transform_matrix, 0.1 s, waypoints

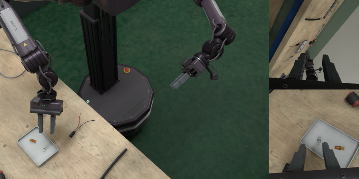R 273 -616 89, 39 -50 -77, -78 -62 1, 32. L 522 -166 181, -10 -93 -34, 49 -35 80, 32. Camera 854 -784 1142, -37 42 -83, 72 69 3
right matrix: 0.489 -0.782 0.388 0.273 -0.598 -0.624 -0.504 -0.616 0.636 0.015 -0.772 0.089; gripper: 0.032
left matrix: 0.865 0.492 -0.103 0.522 0.086 -0.346 -0.934 -0.166 -0.495 0.799 -0.341 0.181; gripper: 0.032

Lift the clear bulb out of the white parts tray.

right matrix: 0.383 -0.873 0.302 0.271 -0.687 -0.488 -0.538 -0.627 0.617 -0.001 -0.787 0.070
left matrix: 0.845 0.524 -0.108 0.521 0.098 -0.349 -0.932 -0.174 -0.526 0.777 -0.347 0.176
